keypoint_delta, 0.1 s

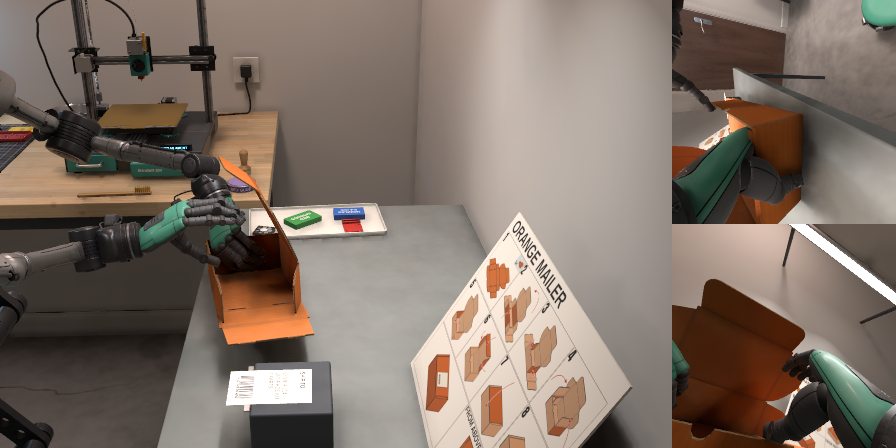R -192 553 1162, 85 50 15, 49 -87 8, 78, tips 15 2 125, 21 95 126, 4 95 125, -13 96 121, -28 96 106. L -165 689 1328, 70 72 0, 18 -18 97, 4, tips 25 -29 125, 25 -48 122, 4 -47 120, -12 -52 119, -27 -54 109. Base. Camera 1571, 0 41 91, 100 1 0

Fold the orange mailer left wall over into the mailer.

R495507502507489503496506502t500507499i500493500m500493500r500491500l500489503 L499512501494506498496504506t497454477i495509496m500501499r500500500l500500500 B500500500
